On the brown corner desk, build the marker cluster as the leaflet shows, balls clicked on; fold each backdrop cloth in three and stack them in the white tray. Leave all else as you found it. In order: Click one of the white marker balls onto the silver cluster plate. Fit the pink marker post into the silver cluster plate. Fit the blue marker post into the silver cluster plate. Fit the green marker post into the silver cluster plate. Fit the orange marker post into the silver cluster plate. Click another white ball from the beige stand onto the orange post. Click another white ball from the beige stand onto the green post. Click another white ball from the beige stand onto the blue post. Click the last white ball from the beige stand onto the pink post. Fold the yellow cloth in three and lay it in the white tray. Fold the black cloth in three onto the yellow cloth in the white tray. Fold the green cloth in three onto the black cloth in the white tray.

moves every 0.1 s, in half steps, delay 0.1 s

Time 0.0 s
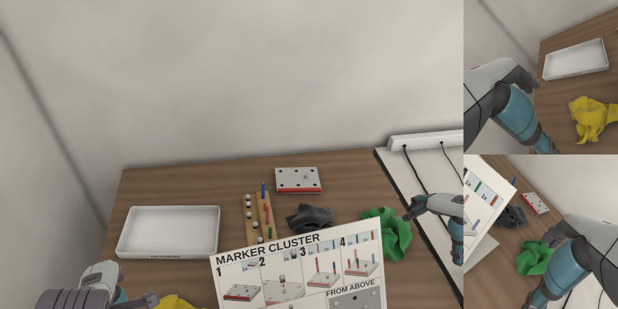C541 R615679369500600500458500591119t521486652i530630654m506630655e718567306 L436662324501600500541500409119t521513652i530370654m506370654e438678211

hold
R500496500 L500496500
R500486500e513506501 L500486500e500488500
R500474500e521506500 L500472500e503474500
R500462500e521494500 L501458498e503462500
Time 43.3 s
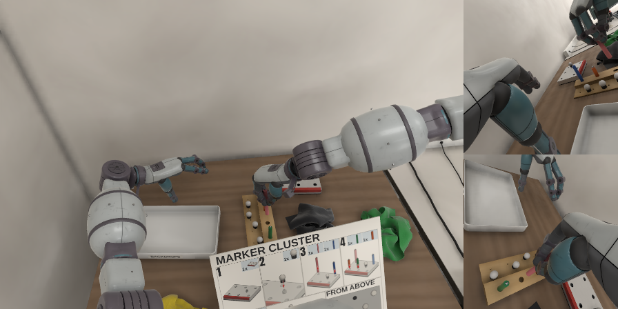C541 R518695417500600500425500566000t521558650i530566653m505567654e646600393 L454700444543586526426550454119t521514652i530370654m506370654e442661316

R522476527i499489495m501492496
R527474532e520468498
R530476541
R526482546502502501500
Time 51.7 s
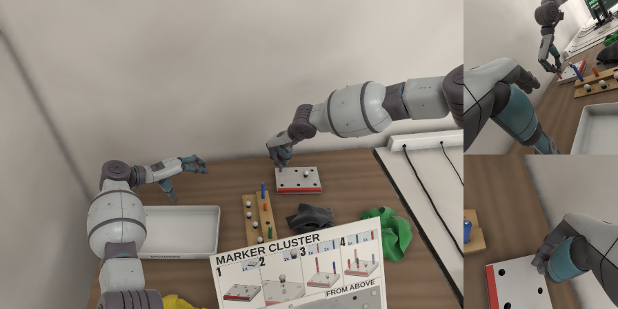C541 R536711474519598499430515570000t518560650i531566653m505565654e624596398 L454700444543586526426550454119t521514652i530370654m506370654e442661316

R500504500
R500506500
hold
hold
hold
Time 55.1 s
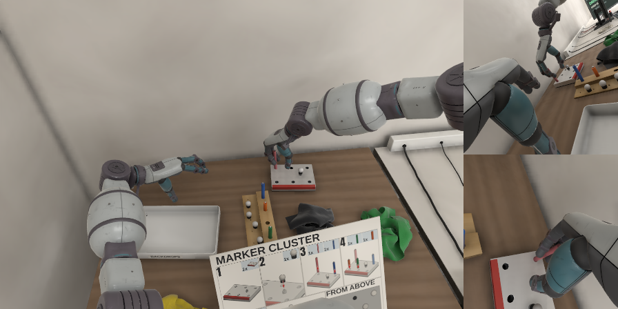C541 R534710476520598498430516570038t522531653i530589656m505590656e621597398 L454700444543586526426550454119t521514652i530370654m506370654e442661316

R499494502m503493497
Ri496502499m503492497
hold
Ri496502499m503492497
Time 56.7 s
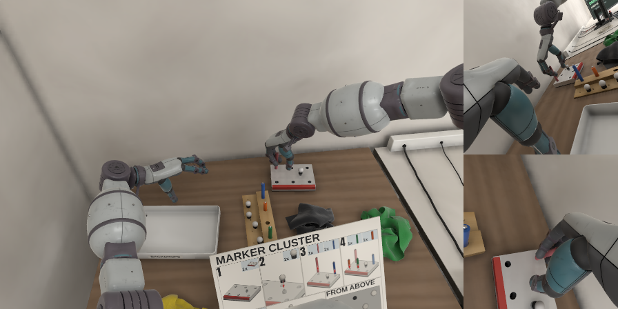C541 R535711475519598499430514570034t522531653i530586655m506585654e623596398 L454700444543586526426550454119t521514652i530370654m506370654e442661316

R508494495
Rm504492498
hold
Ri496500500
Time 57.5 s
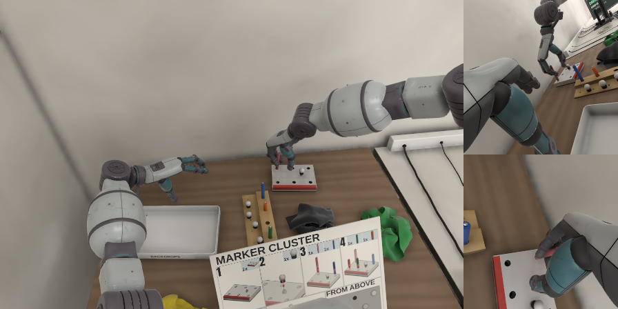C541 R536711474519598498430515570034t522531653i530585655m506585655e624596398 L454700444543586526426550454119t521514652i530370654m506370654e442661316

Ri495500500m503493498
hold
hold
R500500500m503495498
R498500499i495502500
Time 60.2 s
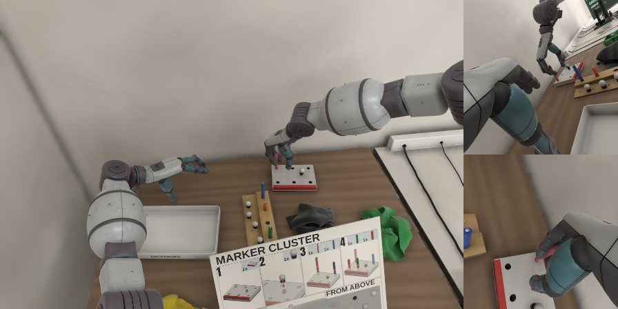C541 R535709474519598499430515570034t522531653i530586655m506584654e623594398 L454700444543586526426550454119t521514652i530370654m506370654e442661316

R500498500
R500496500
R498494499
Ri497498499m503500500
R500498500
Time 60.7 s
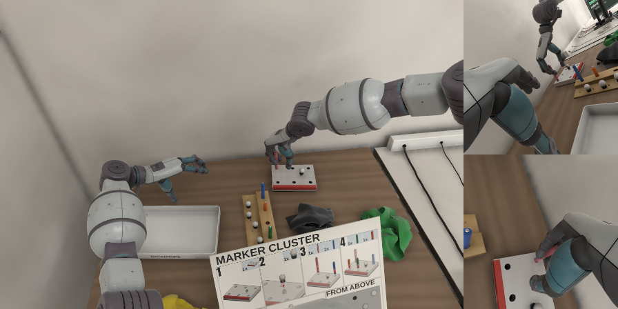C541 R535708474519598499430515570034t522531653i530586655m506584654e623594398 L454700444543586526426550454119t521514652i530370654m506370654e442661316

hold
hold
R504500505
R507500509
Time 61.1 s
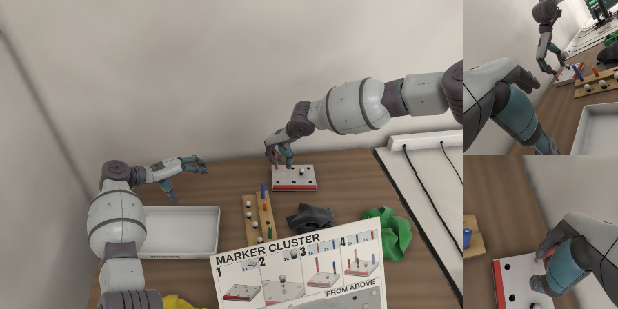C541 R535708474519598499430515570034t522531653i530586655m506584654e623594398 L454700444543587526426550454119t521514652i530370654m506370654e442661316

R508502507m503501500
R503506502i497498500
R502510501
R502510501
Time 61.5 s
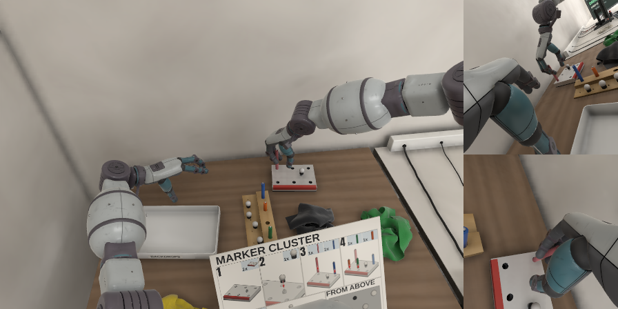C541 R536708475519598498430515570034t522531653i530585654m506586655e623595398 L454700444543586526426550454119t521514652i530370654m506370654e442661316

hold
Rm503499500
Ri497500499
hold
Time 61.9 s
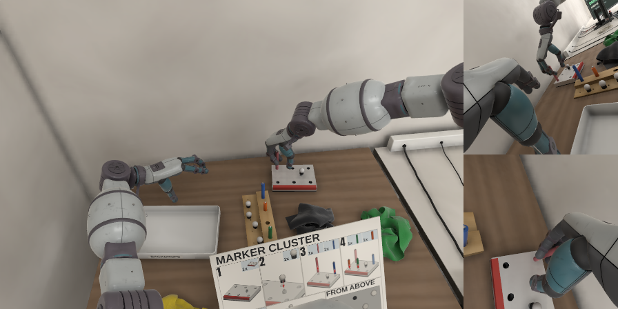C541 R536710475519598498430515570034t522531653i530584655m506586655e623596398 L454700444543586526426550454119t521514652i530370654m506370654e442661316

hold
R500504500m503498499
R500506500i497500500
Ri497501500
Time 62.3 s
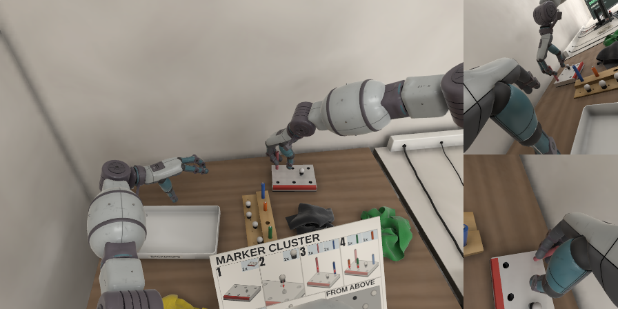C541 R536710475519598498430515570034t522531653i530584654m506586655e623596398 L454700444543586526426550454119t521514652i530370654m506370654e442661316

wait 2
Rm502497499
Ri497501501m502497500
R499502502
R499504502m502496499
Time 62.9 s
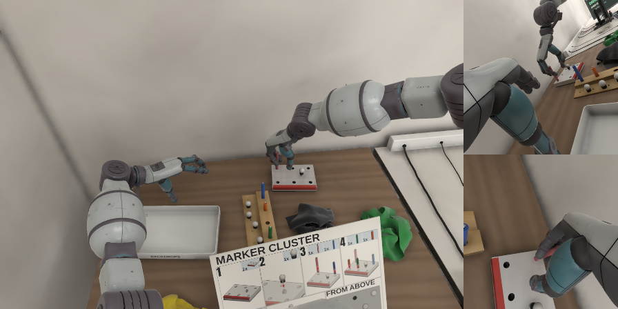C541 R536710475519598498430515570034t522531653i530584654m506586655e623596398 L454700444543586526426550454119t521514652i530370654m506370654e442661316

hold
Ri496502500
hold
Ri497503500
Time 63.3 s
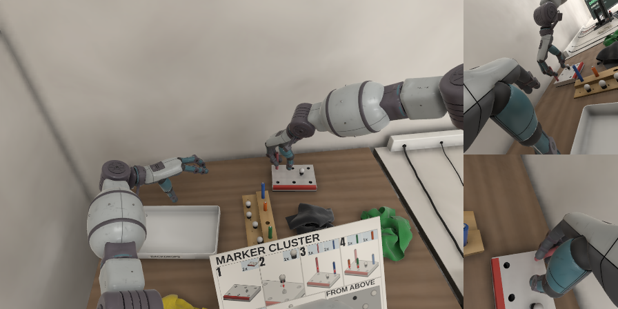C541 R536711475519598498430515570033t522531653i530584655m506585655e622597398 L454700444543586526426550454119t521514652i530370654m506370654e442661316

hold
R502502501m503497499
R502504501i497503500
R502506501i497504500
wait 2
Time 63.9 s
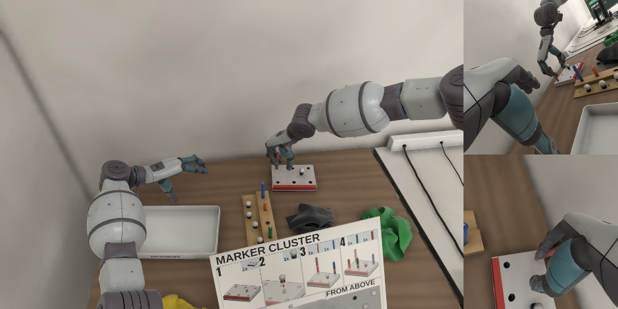C541 R536711475519598499430514570034t522531653i530584654m506586655e623597398 L454700444543586526426550454119t521514652i530370654m506370654e442661316

R502506501
R503508502
Rm503496499
Ri496505500
hold
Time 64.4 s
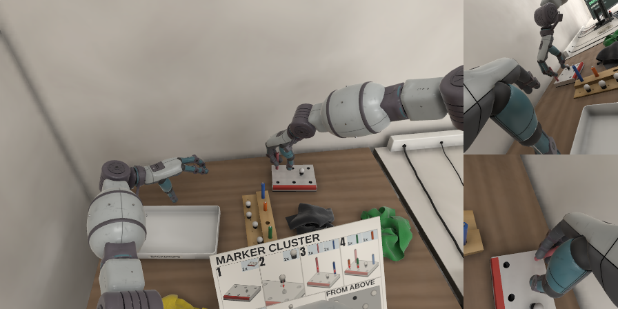C541 R536711475518598499430514570033t522531653i530584654m506586654e623597398 L454700444543586526426550454119t521514652i530370654m506370654e442661316

Ri496505501
Ri496505501
R502510501
Ri496506501
R502512501
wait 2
Ri496507501
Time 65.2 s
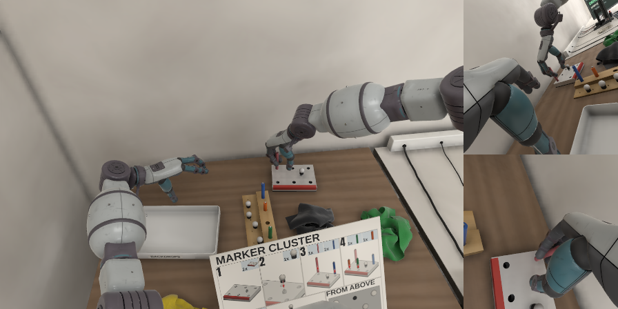C541 R536711475518598499430513570033t522531653i530584654m506585654e623597398 L454700444543586526426550454119t521514652i530370654m506370654e442661316

hold
R502514501
R502516501
Ri496508501m502496499
R504516500
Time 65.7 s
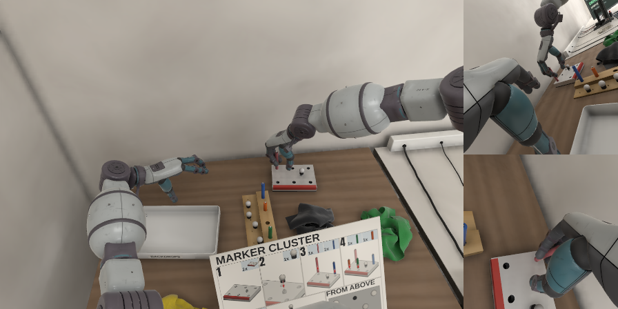C541 R535712475518598499430513570033t522531653i530584654m506585654e623598398 L454700444543586527426550455119t521514652i530370654m506370654e442661316

hold
hold
Ri496509502
Rm503497500
R503518499
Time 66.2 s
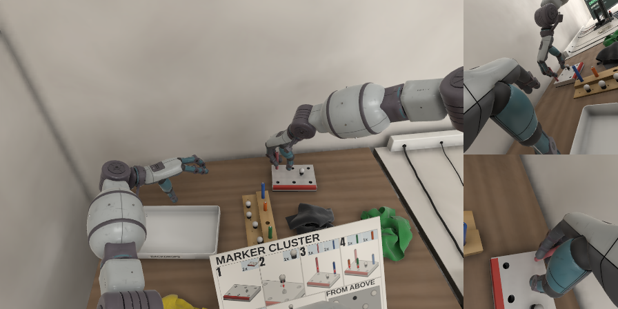C541 R536712476518598499430513570033t522531653i530584654m505585654e623598398 L454700444543586526426550454119t521514652i530370654m506370654e442661316

hold
R504520500m503497500
hold
Ri495509500
hold
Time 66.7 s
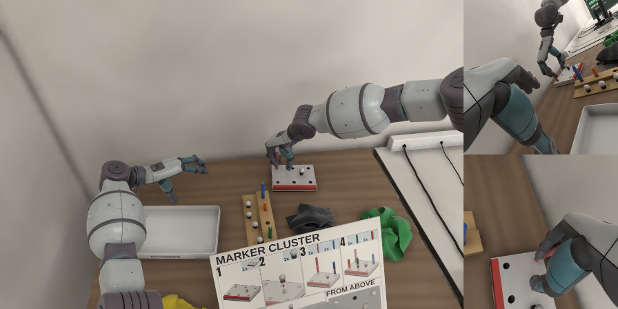C541 R535712476517598500430513570033t522531653i530585655m506585654e623598398 L454700444543586527426550455119t521514652i530370654m506370654e442661316

hold
R506520501
R509522501m503498501
hold
Rm504498501
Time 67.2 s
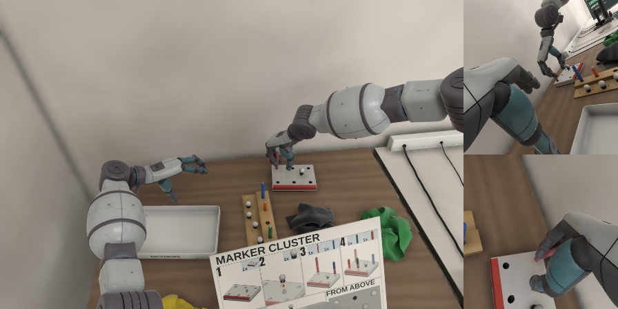C541 R536712476517599500430512570034t522531653i530585654m505585654e623598398 L454700444543586527426550455119t521514652i530370654m506370654e442661316

hold
hold
R504524500
hold
hold
